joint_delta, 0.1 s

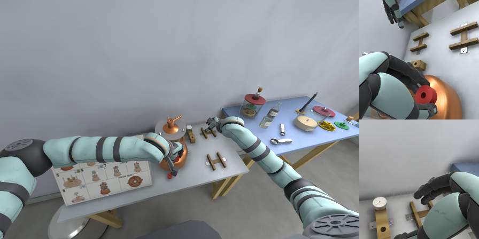R joints 20 45 -12 115 47 -85 110, 532 -287 224, 37 43 -82, 76 -65 0, 56, tips 13 6 105, 20 73 106, 5 76 106. L joints 80 29 -79 113 66 -76 80, 389 -84 222, 0 0 -100, -66 75 0, 21, tips 12 -22 104, 20 -55 106, 5 -55 105. Torso joints 278. Base. Head -14 37. Camera 124 -22 693, 72 -19 -67, -24 -97 2

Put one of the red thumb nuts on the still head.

R500500500500500500500493t500503500i500496500m500495500 L570471537429592493465485t501486496i499508498m500505498 B500500500 E500500
